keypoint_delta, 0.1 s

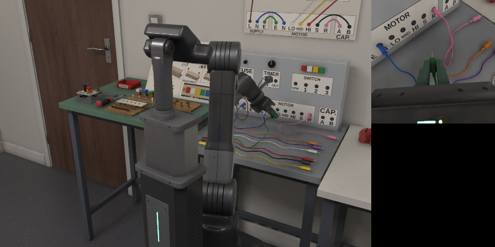R 365 585 1507, 65 70 28, 39 0 -92, 12. Base. Camera 671, -1 38 92, 100 2 0

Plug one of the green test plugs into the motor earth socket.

R488501534490499512486499537
